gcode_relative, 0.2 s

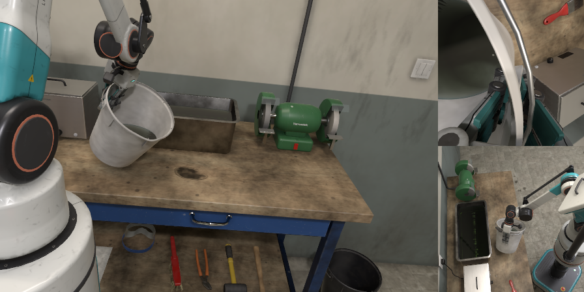R 417 384 228, -14 42 -90, -28 85 44, 7. Camera -55 -505 632, 66 58 -48, 69 -71 11

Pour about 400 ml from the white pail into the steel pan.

G91 G1 X23.2 Y-26.6 Z28.6 A3.3 B1.2 C5.4 S0.0
